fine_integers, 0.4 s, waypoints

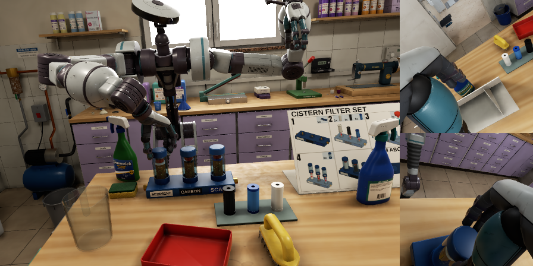R 669 11 163, 0 -2 -100, -77 64 -1, 62, tips 21 17 153, 30 99 155, 6 100 154. L 431 563 488, 0 0 -100, -100 0 0, 119, tips 21 14 152, 30 -130 154, 6 -130 154. Base. Camera 1613 166 522, -95 0 -31, 2 100 -7
66875,1134,16266,13239,-28396,274,6233,2129,1658,15308,3033,9903,15452,581,9959,15435,43067,56306,48837,-22204,22218,-18,11900,2138,1354,15193,2993,-12960,15360,578,-13011,15448,0,0,0

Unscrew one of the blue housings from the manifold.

66715,1072,16278,1362,-31313,41,6234,2094,1622,15311,3032,9894,15455,563,9996,15433,43047,56305,48826,-22203,22216,9,11900,2138,1354,15193,2994,-12960,15360,579,-13011,15448,-5,12,2
